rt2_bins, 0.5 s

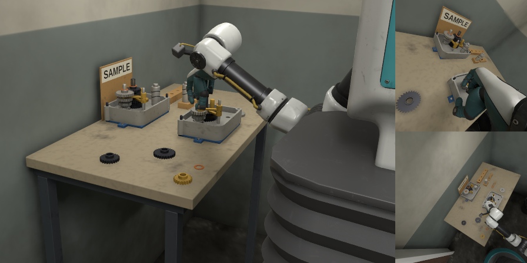R 517 -343 905, 3 4 -100, 74 -67 0, 18, tips 17 24 107, 17 70 107, 6 43 74, -10 40 66, -21 39 59. Base. Camera -8 624 1261, 44 -82 -36, -88 -48 4

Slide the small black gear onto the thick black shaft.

0 136 163 107 134 125 195 208 128 128 128 128 128 128 128 128 128 128 128 128 128 128 128 128 128 128
